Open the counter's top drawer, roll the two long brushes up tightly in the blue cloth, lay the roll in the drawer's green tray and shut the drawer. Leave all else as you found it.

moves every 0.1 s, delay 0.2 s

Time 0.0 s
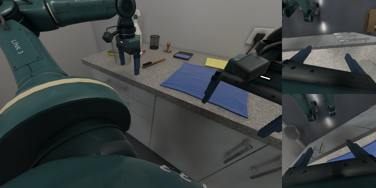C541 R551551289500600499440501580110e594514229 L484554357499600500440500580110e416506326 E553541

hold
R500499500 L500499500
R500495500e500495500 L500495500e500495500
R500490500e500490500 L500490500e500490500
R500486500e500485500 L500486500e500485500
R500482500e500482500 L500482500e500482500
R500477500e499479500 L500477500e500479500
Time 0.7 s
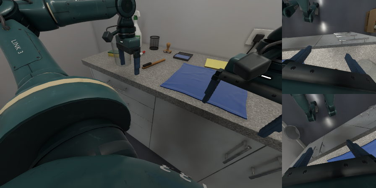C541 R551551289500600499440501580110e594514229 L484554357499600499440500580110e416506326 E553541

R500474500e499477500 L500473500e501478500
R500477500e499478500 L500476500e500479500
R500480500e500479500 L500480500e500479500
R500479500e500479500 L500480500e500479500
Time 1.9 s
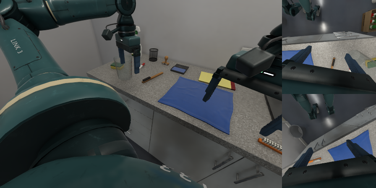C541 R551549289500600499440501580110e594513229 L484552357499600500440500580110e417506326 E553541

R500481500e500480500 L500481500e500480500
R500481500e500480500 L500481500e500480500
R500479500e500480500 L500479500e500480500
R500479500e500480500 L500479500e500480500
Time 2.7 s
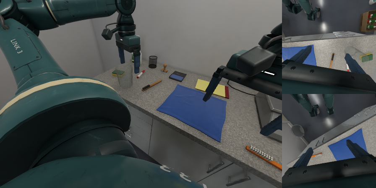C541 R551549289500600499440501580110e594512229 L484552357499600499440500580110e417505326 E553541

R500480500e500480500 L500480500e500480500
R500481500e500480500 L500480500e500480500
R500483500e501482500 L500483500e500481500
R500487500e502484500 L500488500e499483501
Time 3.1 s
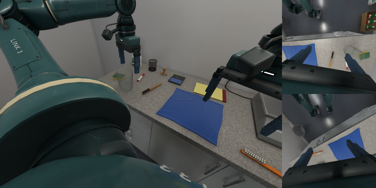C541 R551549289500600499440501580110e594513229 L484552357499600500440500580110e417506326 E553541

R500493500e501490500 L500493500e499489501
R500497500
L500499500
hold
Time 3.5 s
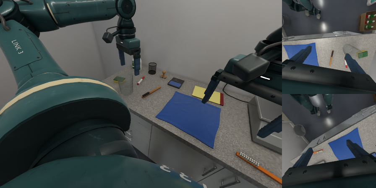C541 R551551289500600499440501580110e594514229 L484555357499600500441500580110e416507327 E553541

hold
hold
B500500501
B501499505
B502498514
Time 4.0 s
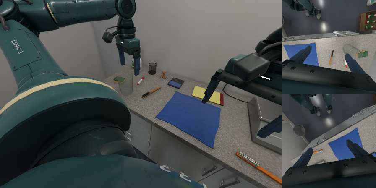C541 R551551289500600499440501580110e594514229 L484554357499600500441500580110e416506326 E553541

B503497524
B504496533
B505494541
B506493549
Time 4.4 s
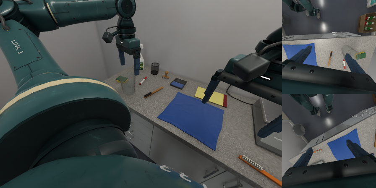C541 R551551289500600499440501580110e594514229 L484554357499600500440500580110e416506326 E553541

B506492557
B507491563
B508491569
B510490574
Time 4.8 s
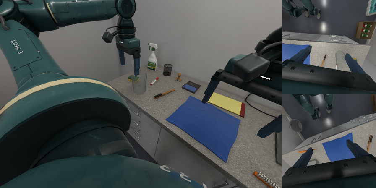C541 R551551289500600499440501580110e594514229 L484554357499600500440500580110e416507326 E553541

B510490577
B510489580
B510489581
B510489582
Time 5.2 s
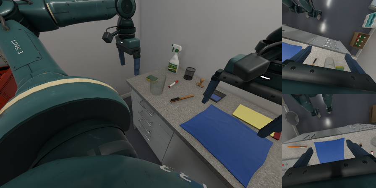C541 R551551289500600499440501580110e594514229 L484554357500600499440500580110e416507326 E553541

B510490581
B510490579
B510490576
B509490573
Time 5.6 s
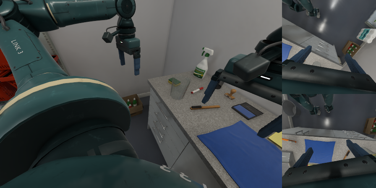C541 R551551289500600499440501580110e594514229 L484554357500600500440500580110e416507326 E553541

B508491567
B507492562
B506492554
B506493547
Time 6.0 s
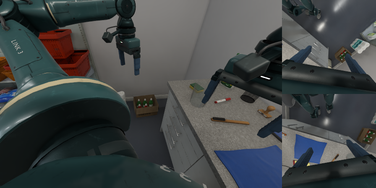C541 R551551289500600499440501580110e594514229 L484554357500600499440500580110e416507326 E553541

B505495539
B504496530
B502497521
B501498512
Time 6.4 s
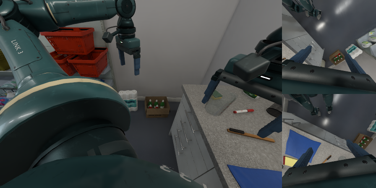C541 R551551289500600499440501580110e594514230 L484554357500600500440500580110e416507327 E553541

hold
hold
hold
hold
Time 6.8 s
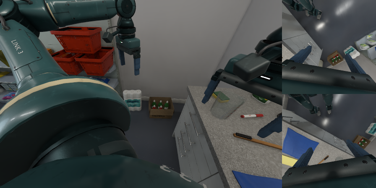C541 R551551289500600499440501580110e594514230 L484554357500600500440500580110e416507327 E553541

hold
E493501
E472505
E440510
E407515
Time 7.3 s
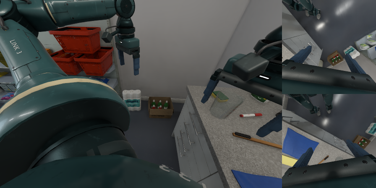C541 R550551289500600499439501579110e594514231 L483554357499600499439500579110e415506325 E553541

E383519
E375520
E385519
E410515
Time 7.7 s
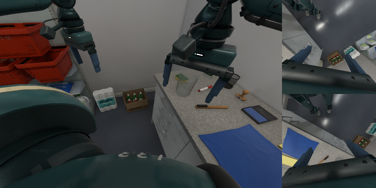C545 R518549308500600499410501544110e583512274 L427553338500600499410500544110e381505280 E526545

E446509
hold
hold
hold
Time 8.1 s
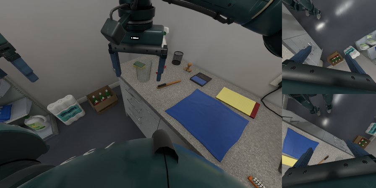C548 R494548311500600499401501516110e566511299 L398552313500600499401500516110e371504244 E509548

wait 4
L500501501
L500502505501500499500
L501503509503500498500
L501504514504500496500e494513508
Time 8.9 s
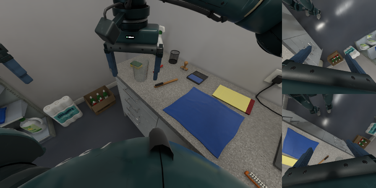C548 R493548311500600499401501514110e565511300 L397552312500600499401500514110e371504242 E508548

L502506518504500495500e492519511
L502508522505500494500e492522513
L503509525506500493500e492524514
L504511529507499492500e492528516
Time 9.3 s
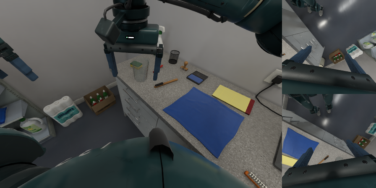C548 R493548311500600499401501514110e565511300 L398554317505600504401505514110e369509245 E508548

L504513532508498491500e493533517
L505515534508497490500e495536519
L506517536508497489500e497539521
L507520537508496488500e500541523
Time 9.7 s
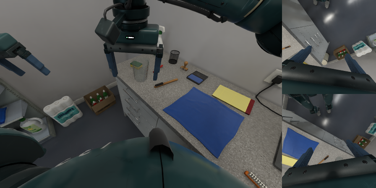C548 R493548311500600499401501514110e565511300 L400559331519597516402517514110e365525254 E508548

L509522539507495487500e503544522
L510525538507494486500e507546522
L511529538506493486500e511548521
L512534536504492486500e515549519
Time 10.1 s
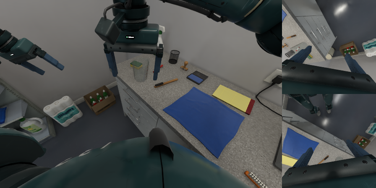C548 R493548311500600499401501514110e565511300 L403567345533591526406531510110e366539262 E508548

L515536534503492485500e519549518
L517539532502491485500e523548516
L519543529501491486500e527547514
L522545525499491487500e530545512
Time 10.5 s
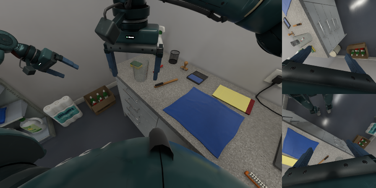C548 R493548311500600499401501514110e565511300 L409583362550578536415553502110e375565272 E508548

L525547521498491487500e533543510
L528548518497491487500e535539507
L531548514496492488500e536535506
L533546510495493489500e536532504
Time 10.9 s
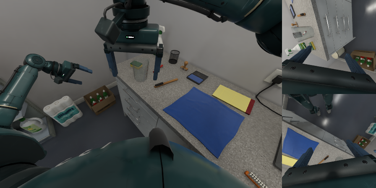C548 R493548311500600499401501514110e565511300 L420602373560568542429569490110e389584277 E508548

L534544506494494491500e535528502
L535541503494495492500e534524501
L535538500494495492500e533520499
L534534498495496493500e531517498
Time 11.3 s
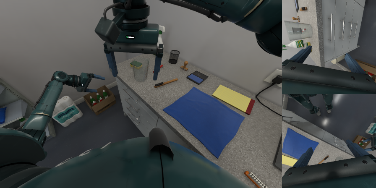C548 R493548311501600499401501514110e565511300 L432620376566562543440577479110e401594278 E508548

L531529497495497494500e527514498
L528525497495497495500e523511499
L523520496496498496500e519508498
L518515496497499497500e515506498
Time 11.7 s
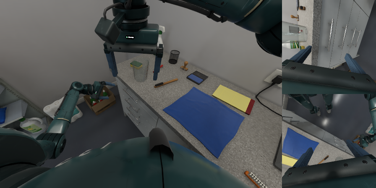C548 R493548311501600499401501514110e565511300 L447634376570558542451581469110e414601278 E508548

L513510497498499498500
L508505499
hold
hold
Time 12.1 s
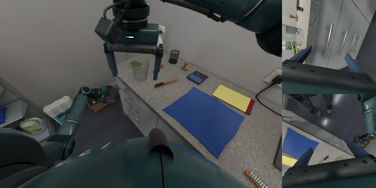C548 R493548311500600499401501514110e565511300 L456641374572557541456582464110e421604277 E508548

L501501500500500500460
L506505503500500500460
L512510506500500500460
L516512507500500500460
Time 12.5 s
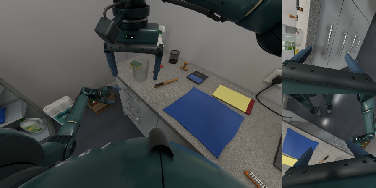C548 R493548311500600499401501514110e565511300 L456642374572557541456582464099e422604278 E508548

L517513508500500500460
L518513508500500500460
L518513508500499500468
L518514508
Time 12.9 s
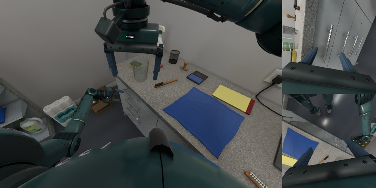C548 R493548311500600499401501514110e565511300 L462647377572557541456582464068e426604281 E508548

L518513508
L518513508
L517514509
L517514509
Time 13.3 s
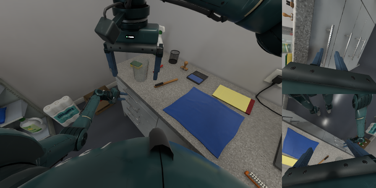C548 R493548311501600499401501514110e565511300 L471653381572556541456582464036e433601287 E508548

L516513509
L515512509
L513510508
L509506504
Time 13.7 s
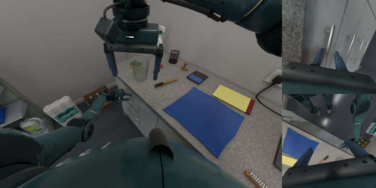C548 R493548311501600499401501514110e565511300 L478659385572556541456582464036e439595295 E508548

hold
hold
L499500500500500501472
hold
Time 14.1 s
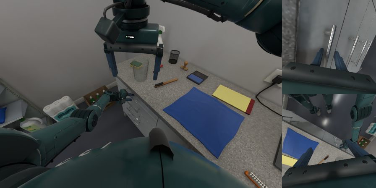C548 R493548311500600499401501514110e565511300 L481661386571557541456582464036e441592299 E508548

hold
hold
hold
hold
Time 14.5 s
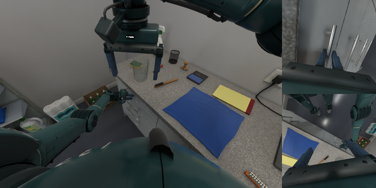C548 R493548311500600499401501514110e565511300 L482661386571557541456582464015e441592299 E508548

hold
L498504499499500500495
hold
hold
hold
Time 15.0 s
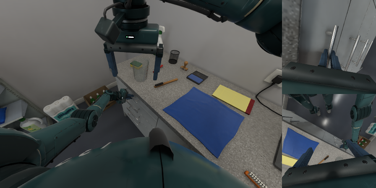C548 R493548311500600499401501514110e565511300 L482660387571557541456582464012e441592299 E508548

hold
hold
L493504495
L486504489
L475504480499499501500
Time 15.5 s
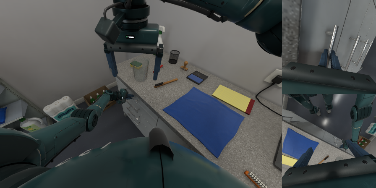C548 R493548311500600499401500514110e565511300 L482660387571556541456582464011e441592299 E508548

L463504470
L456504465497499503500
L456504464494500507500
L457503466491500510500
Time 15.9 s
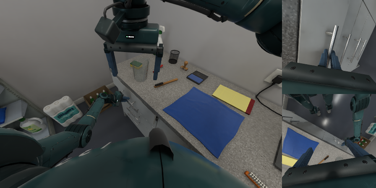C548 R493548311500600499401501514110e565511300 L469660376570558542455581463012e432604282 E508548

L458503465491500510500
L457502465492499509500
L457501464491500509500
L457501464491500509500
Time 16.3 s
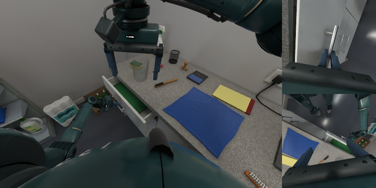C548 R493548311500600499401501514110e565511300 L451661362562570535445571455012e419607268 E508548

L458500464491500509500
L459499464492500509500
L460499465492500508500
L461498466492500508500
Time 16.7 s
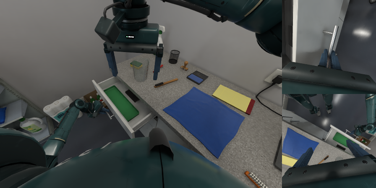C548 R493548311500600499401501514110e565511299 L435661348552581528437558449012e410606260 E508548

L461498466492500508500
L465497469493500507500
L472497474494500505500
L479497480495500504500
